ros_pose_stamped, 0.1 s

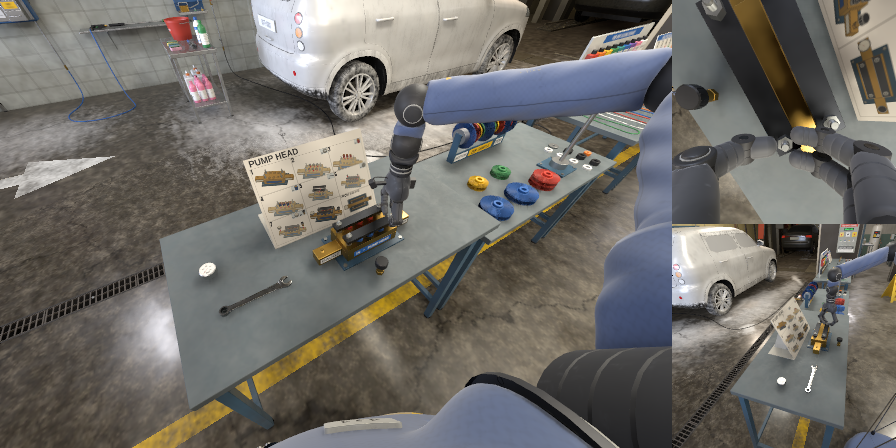R 666 -351 100, 0 1 -100, 97 -23 0, 14, tips 0 -19 158, 15 18 160, -15 17 161. Base. Head -15 46. Camera 134 -28 696, 67 -18 -72, -26 -97 0
pose: {position: {x: 0.6662, y: -0.3513, z: 0.0996}, orientation: {x: -0.784, y: -0.621, z: -0.002, w: 0.002}}
gripper: {position: 0.0141}
thumb: {thumb_x: 0.0000, thumb_y: -0.0191, thumb_z: 0.1583}
index: {index_x: 0.0152, index_y: 0.0176, index_z: 0.1604}
middle: {middle_x: -0.0152, middle_y: 0.0174, middle_z: 0.1605}
base: {forward: 0.0000, left: 0.0000, turn_left: 0.000}
head: {pan: -0.261, tilt: 0.805}

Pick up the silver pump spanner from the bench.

pose: {position: {x: 0.6659, y: -0.3510, z: 0.1059}, orientation: {x: -0.786, y: -0.618, z: -0.007, w: -0.004}}
gripper: {position: 0.0139}
thumb: {thumb_x: 0.0000, thumb_y: -0.0187, thumb_z: 0.1584}
index: {index_x: 0.0152, index_y: 0.0178, index_z: 0.1604}
middle: {middle_x: -0.0152, middle_y: 0.0183, middle_z: 0.1605}
base: {forward: -0.0001, left: 0.0000, turn_left: 0.000}
